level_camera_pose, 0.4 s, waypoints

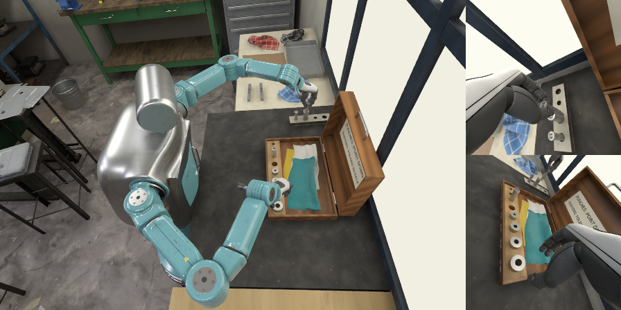R 59 872 497, -1 100 0, 68 0 73, 51, tips 15 14 125, 21 79 126, 4 80 126. L 243 852 969, 1 100 0, -90 1 -44, 4, tips 15 -37 124, 21 -58 126, 4 -54 125. Base. Camera 1005, -9 77 63, 99 12 0
R515718374499600500568500573051t500500500i500500500m500500500 L561713492501600500410501456004t500500500i500500500m500500500 B500500500

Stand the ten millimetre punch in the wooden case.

L528718471500600500400500494000t501486495i499511496m501504499
